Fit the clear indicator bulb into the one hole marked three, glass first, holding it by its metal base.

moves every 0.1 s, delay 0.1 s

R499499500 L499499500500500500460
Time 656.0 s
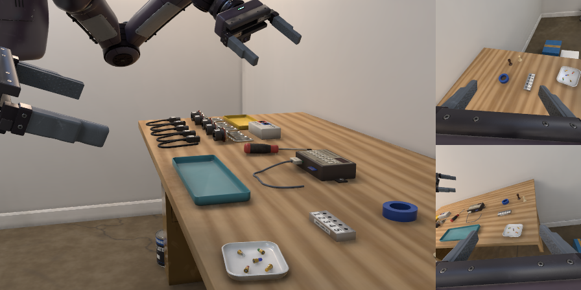C513 R467521373579535550542528414110e345460331 L531509485563556446423532444110e437506563

L497504495499500500460
L493511487498501501460
L489519477497501502460
L485526468496501502460
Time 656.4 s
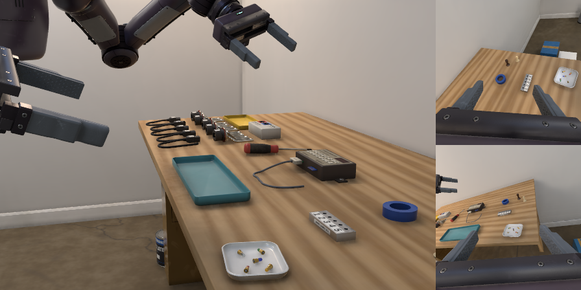C513 R467521373579535550542528414110e345460331 L530513481562555444423530444081e437507563

L483531464495502502460
L483532463495502502460
L483532463495502502467
R499500501 L484532462495502502500
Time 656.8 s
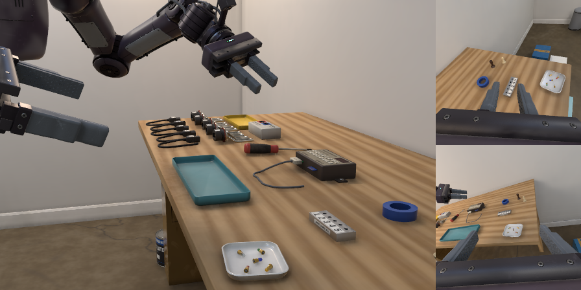C513 R467521373579535550542528414110e345460331 L523527465558554439420523444023e433513559

L484532463496501503500e493522480
L485533464496501502500e491523478
L485534464495502502500e490521478
L485535464495502502500e491519477
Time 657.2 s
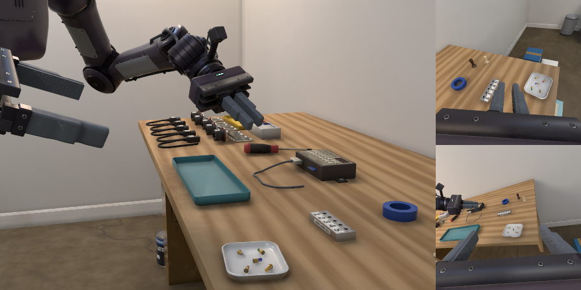C513 R467522373579535550542528414110e345460331 L517542448555552434418516445012e430522551

L486535465496502502500e491518475
R499499501 L487536466496502503500e492517474
L488537467495502503500e497514477
L489539468495502503500e509508486
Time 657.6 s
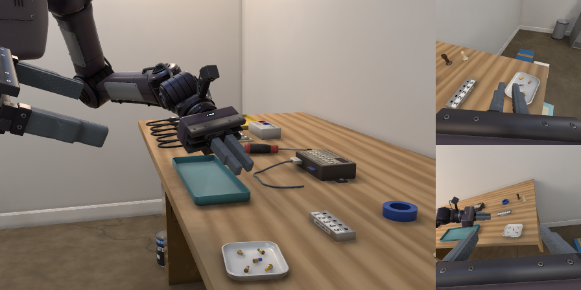C513 R467521373579535550542528414110e345460331 L511557432551550429416509446012e426530541

L492537473495502503500e519503492
L495534480495502503500e515503491
L497528487496502503500e510504490
L499521492e512501494
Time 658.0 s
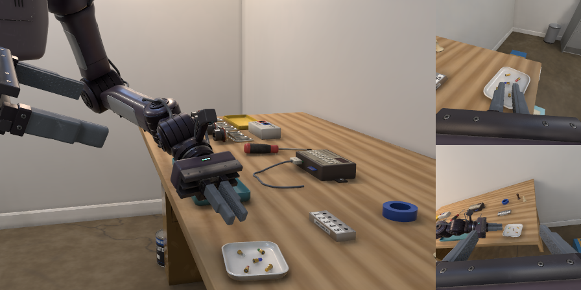C513 R467522373579535550542528414110e345460331 L508574421546547425414502449012e431533535

L500512497e511499498
Le505499500
L500500501
hold
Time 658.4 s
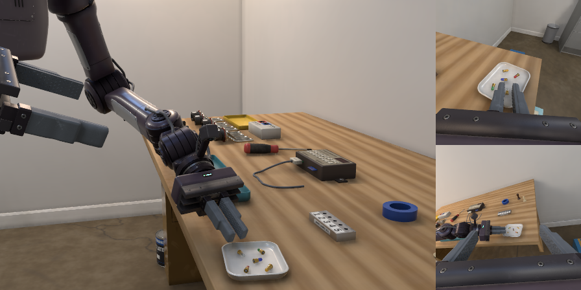C513 R467521373579535550542528414110e345460331 L508578419545547424414500449012e434533534

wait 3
L499499502
hold
hold
L500500501
L501505499499500500500
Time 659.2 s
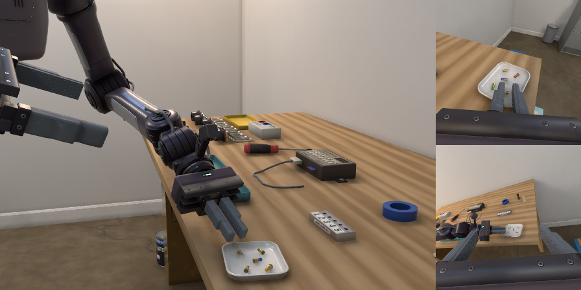C513 R467521373579535550542528414110e345460331 L508578419545547424414500449012e434533534

L502509497
L502509498
L502506499
L501504500
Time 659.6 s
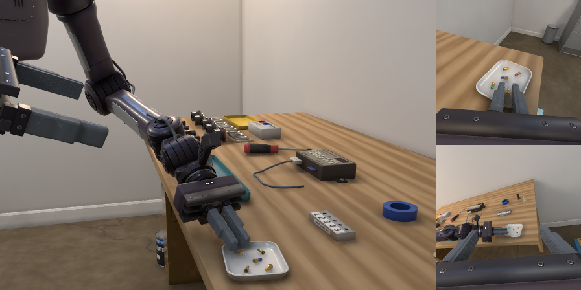C513 R467522373579535550542528414110e345460331 L509582418545546423414500449012e435533532

L500503501
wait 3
L499499501500500500497
hold
hold
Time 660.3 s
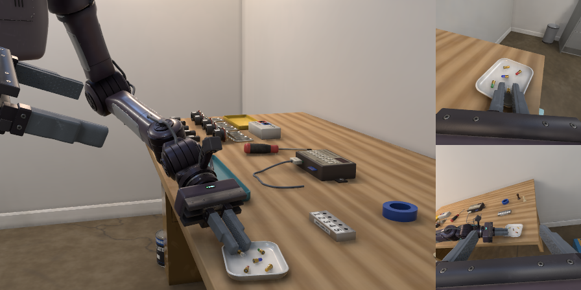C513 R467521373579535550542528414110e345460331 L509583418545546424414500449012e435534532

hold
hold
L500500501500500500497
hold
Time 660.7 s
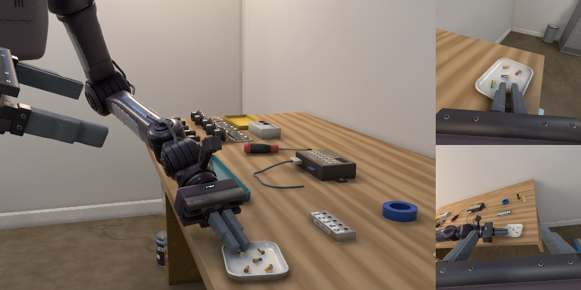C513 R467521373579535550542528414110e345460331 L509583418545546424414500449009e435534532

hold
L499497500
L500492500
L500485501
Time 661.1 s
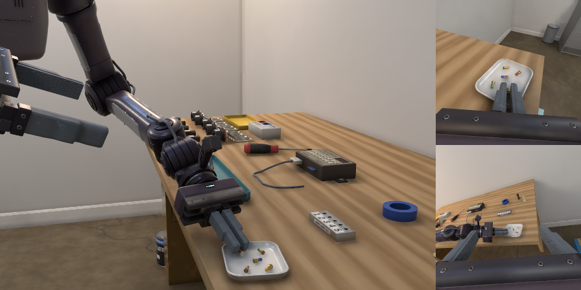C513 R467521373579535550542528414110e345460331 L509582417545546424414500449006e435534532

L500477502
L499479502
L499489501
hold
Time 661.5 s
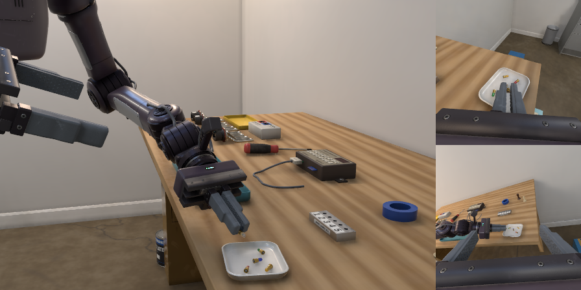C513 R467521373579535550542528414110e345460331 L509574418545546424414500449006e436532534

hold
L500496501505502496500
L501493502512504493500e517494504
L506491505520507490500e536485508
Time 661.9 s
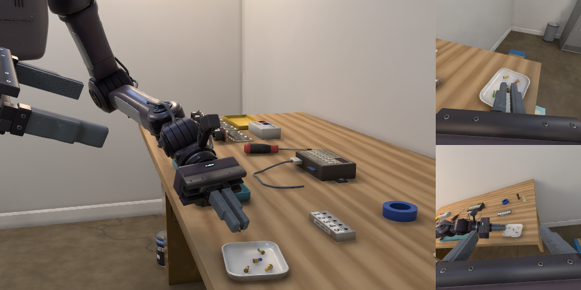C513 R467521373579535550542528414110e345460331 L509573418545549425413506451006e436532534

L511490508526510487500e551476508
L517490512528511487500e550475502
L521491515528512488500e545477495
L524493517528514490500e541478489
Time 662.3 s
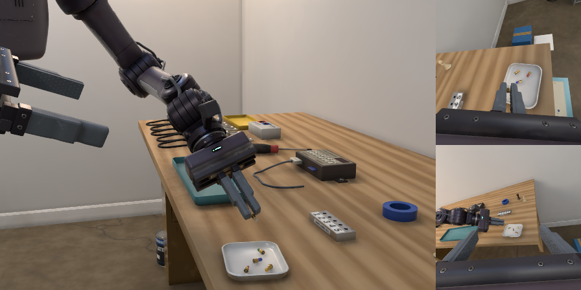C513 R467522373579535550542528414110e345460331 L515569421546566441411538473006e455523537

L527494519528515492500
L530495520528517493500
L531497520528518495500e534480475
L530500520527518496500e534476473
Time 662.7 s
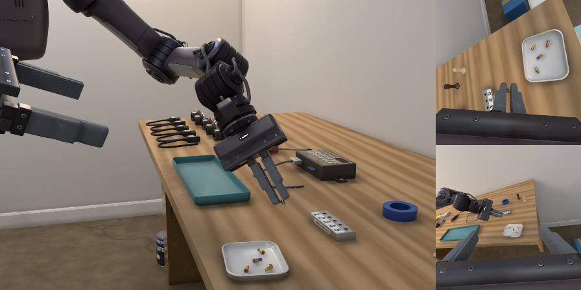C513 R467521373579535550542528414110e345459331 L528567430544581462416552514006e470515531

L530502520527519498500e533472471
L528505520527520500500e533466468
L526505518526519501500e530463466
L520507514522517502500e524464466
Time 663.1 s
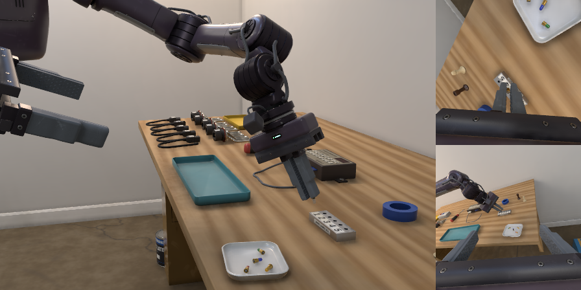C513 R467522373579535550542528414110e345459331 L541569438538591486428539557006e485502520

L514507509517514503500e520461468
L511507509515513503500e518455464
L510507509515513503500e513455457
L509509508516513504500e505461448
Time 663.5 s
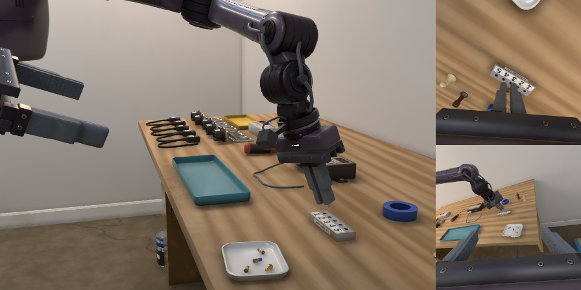C513 R467522373579535550542528414110e345459331 L548573442533594503442518580006e494485506

L507510507513511504500e499473452
L505509506508507503500e496488467
L502508505504503501500e497501480
Le498503491
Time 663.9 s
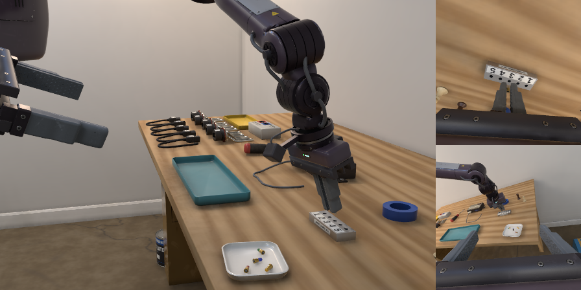C513 R467521372579535550542528414110e345459331 L551577444529595514453501589006e495472488

hold
hold
hold
L499500501
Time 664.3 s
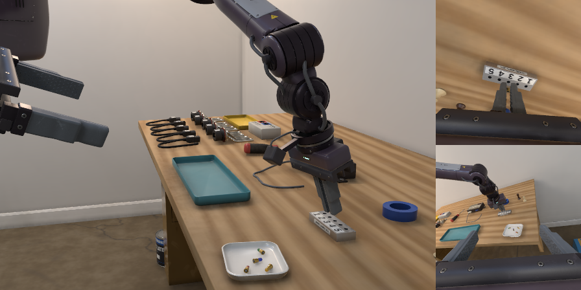C513 R467521373579535550542528414110e345459331 L551578444529594514454501589006e495472487

hold
L499502501501499501500
L498504501
L498504501
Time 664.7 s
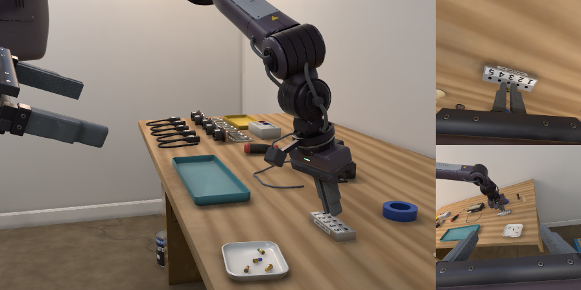C513 R467521373579535550542528414110e345459331 L551579444528595516453500588006e495473486

L499503501
L499503501
L499503502
L499502502499500501500
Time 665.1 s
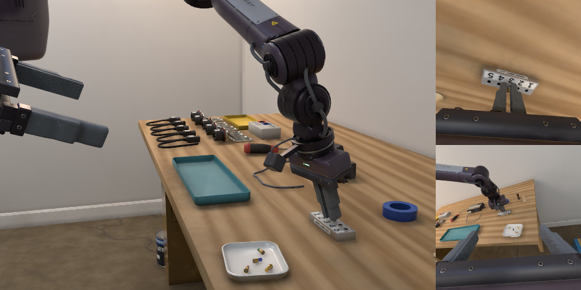C513 R467521373579535550542528414110e345459331 L551580444528595516453500588006e494474485

L499501501498500503500
L499501501498500504500
L499502502497500505500
L499501501497500504500
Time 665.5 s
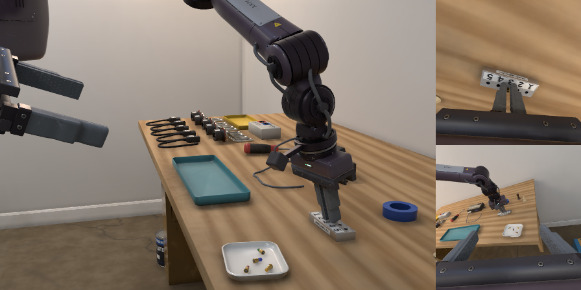C513 R467521373579535550542528414110e345459331 L550581444524596513453499588006e494475484

L500500502498499503500
L500499501499500502500
hold
hold
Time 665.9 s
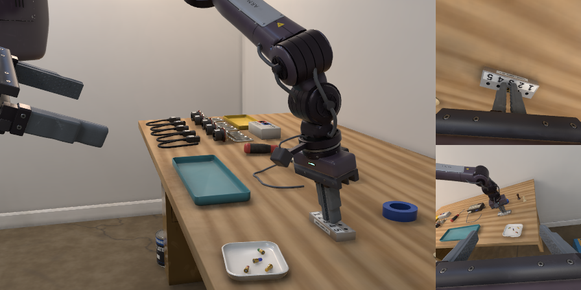C513 R467521373579535550542528414110e345459331 L551582444520597511453500588006e494474484

L499500501500500500522
hold
hold
hold
L499499502
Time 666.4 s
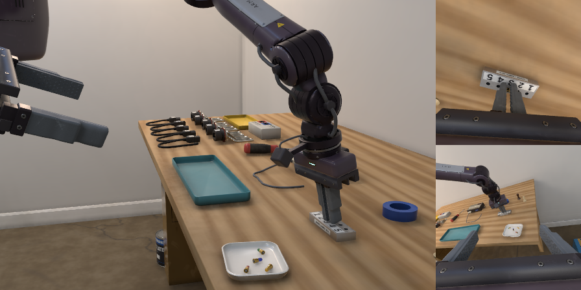C513 R467521373579535550542528414110e345459331 L551582444520597511453499588010e494474483

hold
hold
L499495501
L499489501
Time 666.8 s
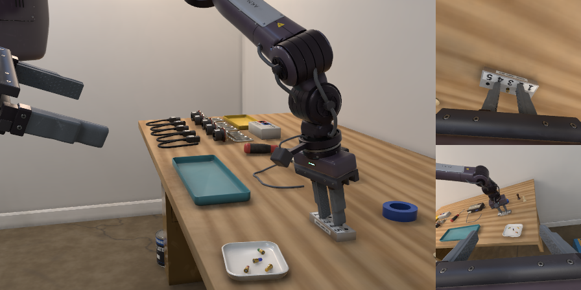C513 R467521373579535550542528414110e345459331 L551582444520597511453499588028e494474483

L498476501
L497463501
L496455500
L494455500
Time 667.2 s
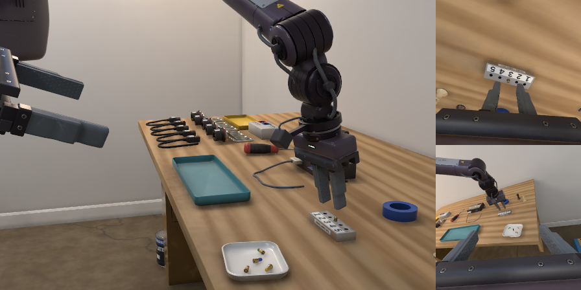C513 R467521373579535550542528414110e345459331 L550572443520597511453500588028e495467487

L495467499
L498486501
hold
hold
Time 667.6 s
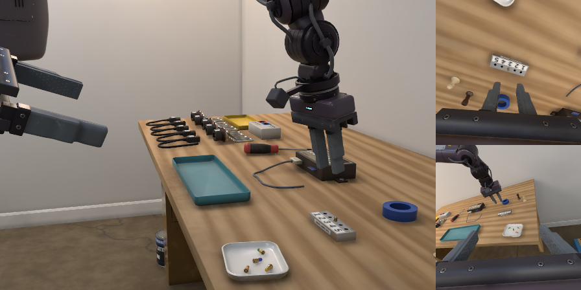C513 R467521373579535550542528414110e345459331 L549558443520597511453500588028e496459490

hold
hold
hold
L498498502
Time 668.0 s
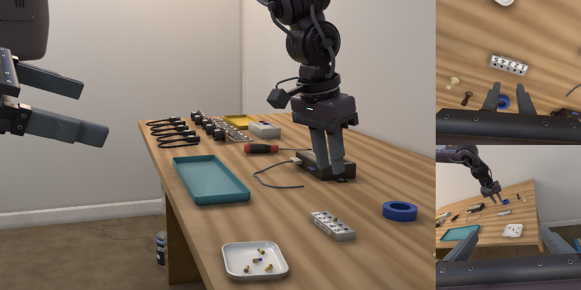C513 R467521373579535550542528414110e345459331 L549558443520597511453499588028e496459490

hold
hold
hold
L499500501
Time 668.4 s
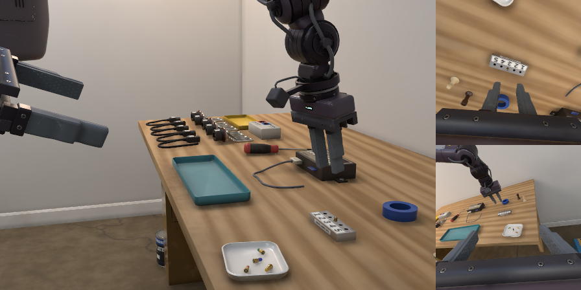C513 R467521373579535550542528414110e345459331 L549558443520597511453499588028e496458490

hold
hold
hold
hold
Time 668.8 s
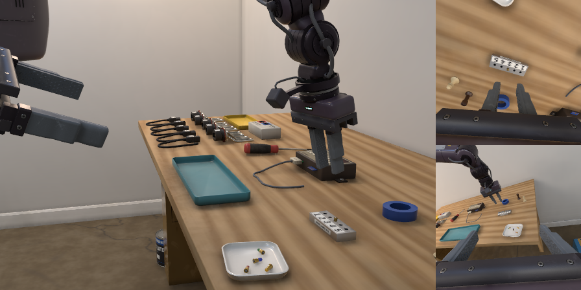C513 R467521373579535550542528414110e345459331 L549558443520597511453499588028e496458490

hold
hold
hold
hold
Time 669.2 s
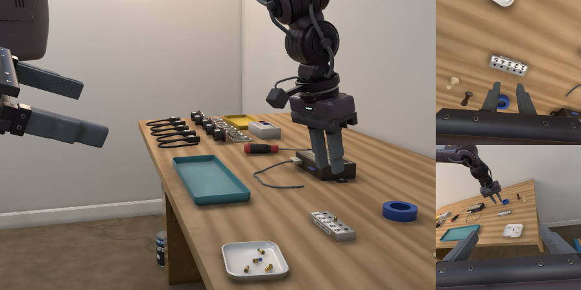C513 R467521373579535550542528414110e345459331 L549558443520597511453499588028e496458490

done
